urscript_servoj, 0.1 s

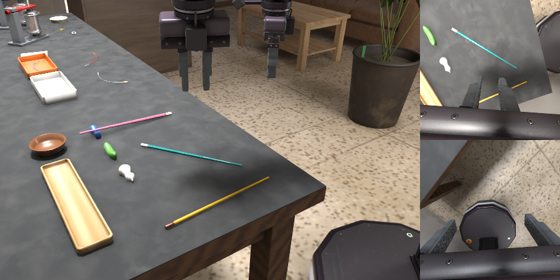R joints 4 -2 -25 82 3 -86 22, 440 -56 116, 0 0 -100, 0 -100 0, 110. L joints 30 -5 3 60 48 -88 55, 578 238 178, 2 -8 -100, -97 -24 0, 26. Torso joints 945. Camera 462 865 437, 12 -85 -51, -99 -14 -1
servoj([0.0760, -0.0378, -0.4390, 1.4242, 0.0551, -1.5076, 0.3853]) # right
rq_move(0) # right
servoj([0.5158, -0.0914, 0.0586, 1.0551, 0.8441, -1.5326, 0.9613]) # left
rq_move(195) # left
set_torso([0.945])

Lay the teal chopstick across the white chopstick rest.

servoj([0.0753, -0.0377, -0.4388, 1.4250, 0.0550, -1.5078, 0.3851]) # right
servoj([0.6108, -0.1566, 0.1168, 0.9478, 0.9775, -1.4244, 1.1813]) # left
